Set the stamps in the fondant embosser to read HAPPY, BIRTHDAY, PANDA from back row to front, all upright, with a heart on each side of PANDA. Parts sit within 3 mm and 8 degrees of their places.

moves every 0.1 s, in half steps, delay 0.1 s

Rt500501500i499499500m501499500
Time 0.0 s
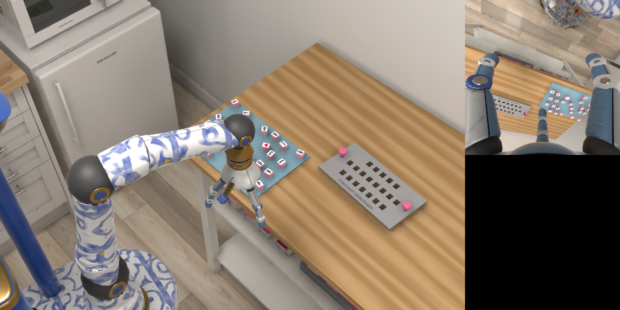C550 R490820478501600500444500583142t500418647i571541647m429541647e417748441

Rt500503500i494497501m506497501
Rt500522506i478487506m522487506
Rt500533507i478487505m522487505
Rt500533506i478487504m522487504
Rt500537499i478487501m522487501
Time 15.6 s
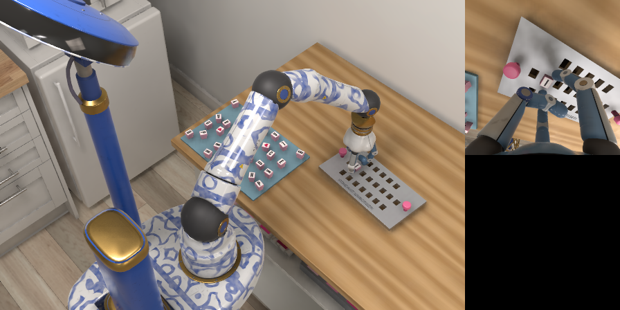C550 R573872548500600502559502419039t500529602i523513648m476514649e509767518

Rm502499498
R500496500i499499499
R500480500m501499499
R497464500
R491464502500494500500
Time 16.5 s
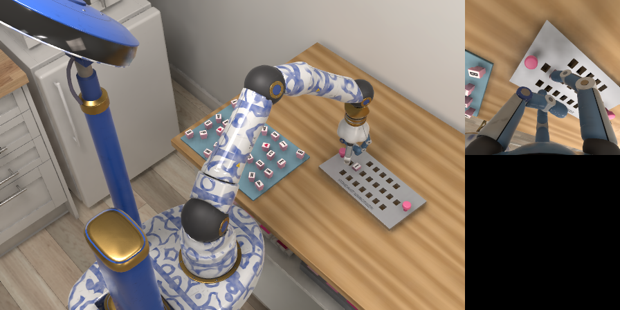C550 R566865552499600502573502432036t500529602i521512647m478512647e505761517

R390500554499410499500
R383500558499406499500
R383500558499408499500
R383502558499408499500
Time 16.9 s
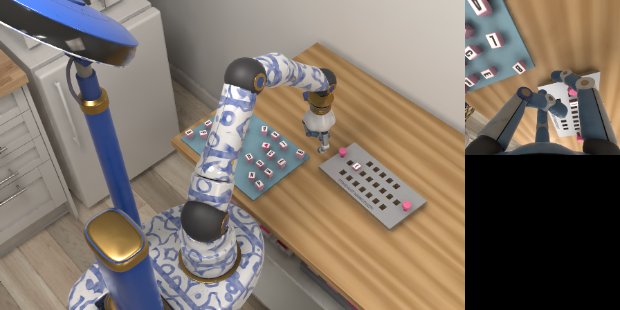C550 R542865564500600501600500491036t500529602i521512647m478512647e494755518

R386504558500408500500
R396508552499416501500
R414512541497430500500
R443512529500454500500
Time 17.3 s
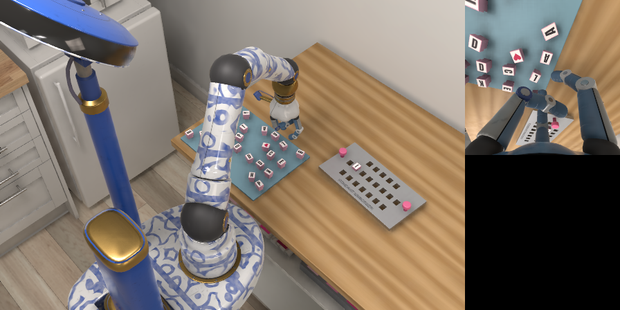C550 R519866575500600500585500553036t500529602i522512647m478512647e486753519

R471508515501478501500
R488504505501492501500
R499502501500498500500
hold
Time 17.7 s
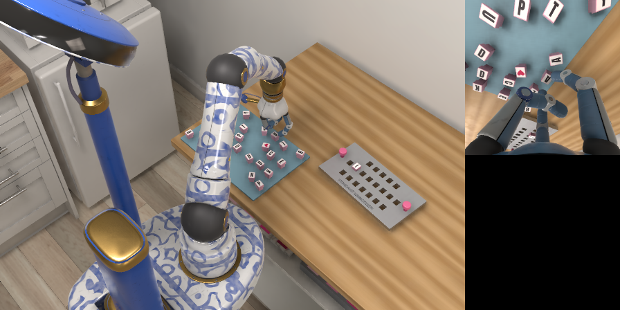C550 R512868578500600500575499567036t500529602i522512647m478512647e483754520

hold
hold
hold
R500500500
R500504500
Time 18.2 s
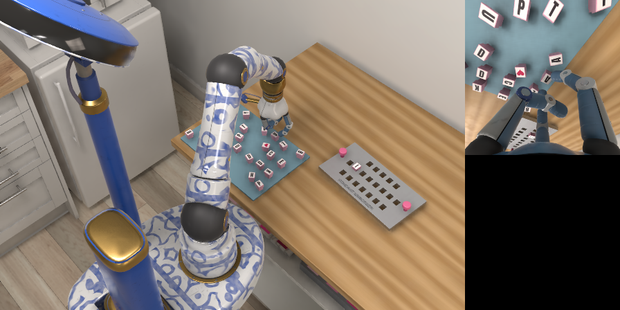C550 R512868578500600500575500566036t500529602i522512647m478512647e483754520

R500508500
R500512500
R500512500
R501512499
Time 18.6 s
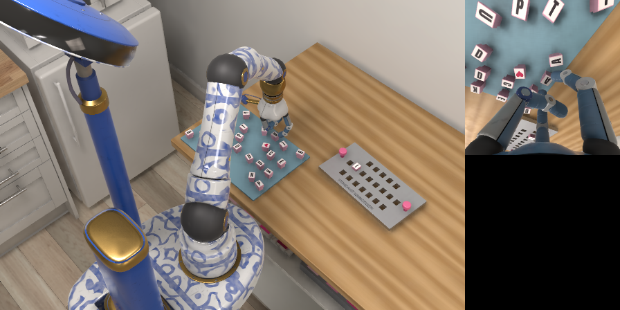C550 R512869578500600500575499566036t500529602i522512647m478512647e484755521

R501510499
R500510500
R500506500500502500500
R500502500
